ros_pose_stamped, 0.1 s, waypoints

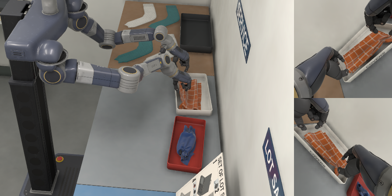R 626 137 899, 6 0 -100, 94 34 6, 16, tips 15 25 124, 15 69 125, 7 44 74, -10 40 66, -21 39 59. L 621 311 900, 7 1 -100, -99 13 -7, 16, tips 15 -25 124, 16 -69 126, 6 -43 74, -10 -41 66, -21 -39 60. Base. Camera 508 -1518 2175, -3 78 -63, 100 7 4
right_pose: {position: {x: 0.6261, y: 0.1371, z: 0.8994}, orientation: {x: 0.574, y: 0.819, z: 0.018, w: 0.025}}
right_gripper: {position: 0.0163}
right_thumb: {thumb_x: 0.0146, thumb_y: 0.0250, thumb_z: 0.1243}
right_index: {index_x: 0.0148, index_y: 0.0690, index_z: 0.1251}
right_middle: {middle_x: 0.0065, middle_y: 0.0438, middle_z: 0.0744}
right_ring: {ring_x: -0.0099, ring_y: 0.0401, ring_z: 0.0662}
right_little: {little_x: -0.0210, little_y: 0.0393, little_z: 0.0594}
left_pose: {position: {x: 0.6210, y: 0.3113, z: 0.9005}, orientation: {x: -0.661, y: 0.750, z: -0.021, w: 0.028}}
left_gripper: {position: 0.0159}
left_thumb: {thumb_x: 0.0153, thumb_y: -0.0251, thumb_z: 0.1241}
left_index: {index_x: 0.0156, index_y: -0.0686, index_z: 0.1255}
left_middle: {middle_x: 0.0061, middle_y: -0.0435, middle_z: 0.0742}
left_ring: {ring_x: -0.0096, ring_y: -0.0406, ring_z: 0.0660}
left_little: {little_x: -0.0209, little_y: -0.0392, little_z: 0.0596}
base: {forward: 0.0000, left: 0.0000, turn_left: 0.000}

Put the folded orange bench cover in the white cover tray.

right_pose: {position: {x: 0.5676, y: 0.1131, z: 0.9494}, orientation: {x: 0.573, y: 0.818, z: 0.033, w: 0.042}}
right_gripper: {position: 0.0274}
right_thumb: {thumb_x: 0.0146, thumb_y: 0.0171, thumb_z: 0.1243}
right_index: {index_x: 0.0148, index_y: 0.0759, index_z: 0.1251}
right_middle: {middle_x: 0.0065, middle_y: 0.0440, middle_z: 0.0746}
right_ring: {ring_x: -0.0102, ring_y: 0.0401, ring_z: 0.0654}
right_little: {little_x: -0.0207, little_y: 0.0393, little_z: 0.0596}
left_pose: {position: {x: 0.5598, y: 0.3272, z: 0.9505}, orientation: {x: -0.661, y: 0.750, z: -0.012, w: 0.019}}
left_gripper: {position: 0.0274}
left_thumb: {thumb_x: 0.0154, thumb_y: -0.0171, thumb_z: 0.1241}
left_index: {index_x: 0.0156, index_y: -0.0765, index_z: 0.1255}
left_middle: {middle_x: 0.0058, middle_y: -0.0437, middle_z: 0.0736}
left_ring: {ring_x: -0.0096, ring_y: -0.0407, ring_z: 0.0652}
left_little: {little_x: -0.0215, little_y: -0.0393, little_z: 0.0590}
base: {forward: 0.0004, left: -0.0003, turn_left: -0.001}
